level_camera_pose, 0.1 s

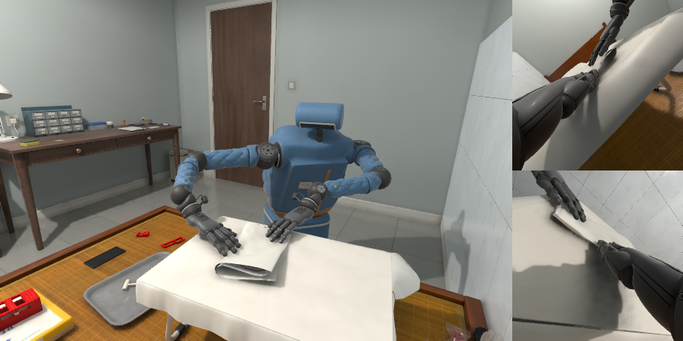R -126 509 804, 19 96 -18, 73 -26 -63, 30, tips 58 103 74, 33 144 95, 6 154 99, -22 143 99. L 112 515 877, -23 94 -25, 63 34 70, 29, tips 58 -103 74, 33 -143 96, 6 -153 101, -22 -144 96. Camera 732, 0 28 96, 100 -1 0
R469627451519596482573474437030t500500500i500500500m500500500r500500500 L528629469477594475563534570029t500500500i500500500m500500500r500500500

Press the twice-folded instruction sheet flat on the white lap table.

R469630452518597484573476436028i500499502m500498503r500502497 L528630469479595477564531570013i500501501m500509510r500501501
